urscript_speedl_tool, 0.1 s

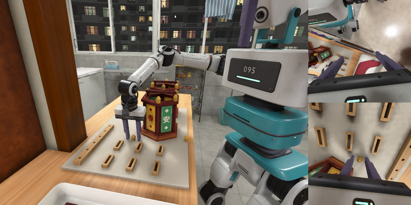R -94 412 648, 3 98 17, -98 0 18, 44. L 230 -13 323, 0 100 0, 30 0 -95, 128. Base. Camera 442, 0 34 94, 100 -1 0

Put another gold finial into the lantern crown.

speedl(in_tool([0.000, 0.000, 0.000, 0.00, 0.00, 0.00]), a=5) # right
rq_move(248) # right
speedl(in_tool([0.000, 0.000, 0.000, 0.00, 0.00, 0.00]), a=5) # left
rq_move(0) # left
set_base([0.000, 0.000, 0.00])
